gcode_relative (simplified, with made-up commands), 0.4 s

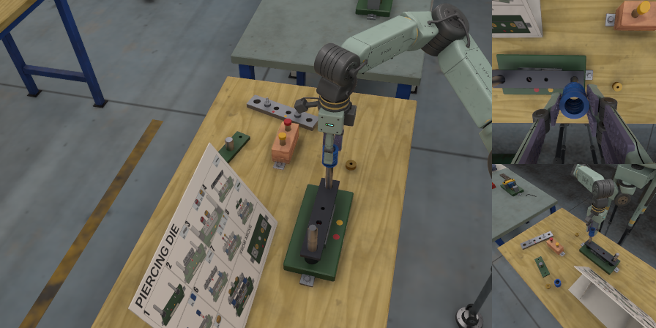R 643 48 205, 1 -1 -100, 0 -100 1, 36. Base. Camera 520 863 1048, 26 -63 -73, -95 -30 -8

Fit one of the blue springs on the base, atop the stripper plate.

G91 G1 X-1.0 Y-0.8 Z-10.3 A0.0 B0.0 C0.0 S0.0
